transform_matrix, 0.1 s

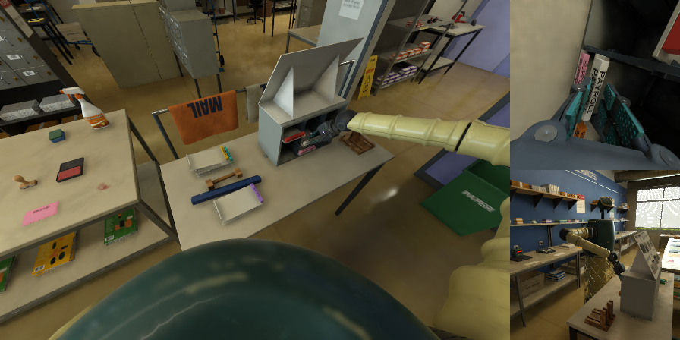R 874 -207 142, 44 33 -84, 67 49 55, 24. Base. Head 8 51. Camera 125 9 765, 62 9 -78, 14 -99 0
matrix: -0.591 0.674 0.443 0.874 0.806 0.494 0.325 -0.207 0.000 0.550 -0.835 0.142; gripper: 0.024
base: 0.000 0.000 0.000
head: 0.136 0.897

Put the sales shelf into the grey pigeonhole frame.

matrix: -0.591 0.674 0.443 0.869 0.807 0.494 0.325 -0.211 0.000 0.549 -0.836 0.151
head: 0.138 0.897
